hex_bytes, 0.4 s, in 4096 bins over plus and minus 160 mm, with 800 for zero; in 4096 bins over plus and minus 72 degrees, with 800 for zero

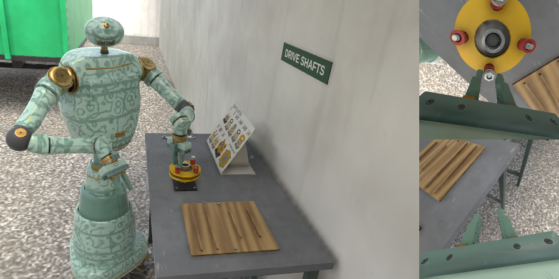R -264 779 1191, 58 71 -40, -57 0 -82, 33. L -75 756 1408, 0 100 0, 76 0 -65, 26. Base. Camera 890, 4 40 91, 100 -10 0

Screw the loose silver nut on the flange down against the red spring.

800800800800800800B3B7FA8027FB7FF7FB276C25800800800
